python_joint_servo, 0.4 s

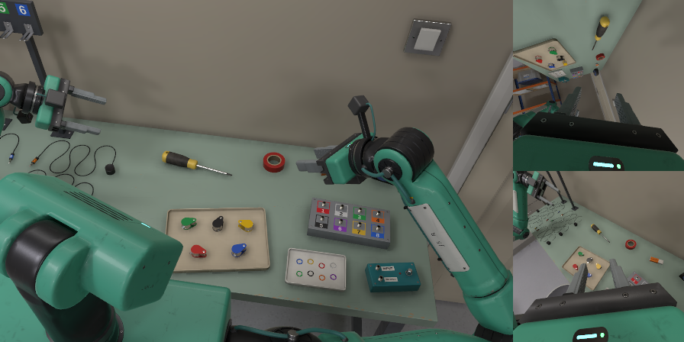R joints 53 69 -16 128 -77 76 5, 476 -261 324, 46 63 -62, 79 -61 -3, 42. L joints 43 39 -9 105 97 -85 119, 604 227 249, 27 -85 -45, 89 5 45, 64. Torso joints 537. Camera -154 -211 961, 67 6 -74, 13 -99 4
right.servo_j([0.932, 1.207, -0.283, 2.242, -1.337, 1.333, 0.083])
right.gripper.move(0.042)
left.servo_j([0.755, 0.676, -0.159, 1.834, 1.686, -1.488, 2.082])
left.gripper.move(0.064)
torso.move(0.537)

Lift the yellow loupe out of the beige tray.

right.servo_j([1.061, 0.985, -0.507, 2.192, -1.460, 1.477, -0.023])
left.servo_j([0.852, 0.693, -0.315, 2.028, 1.461, -1.511, 2.279])
left.gripper.move(0.040)
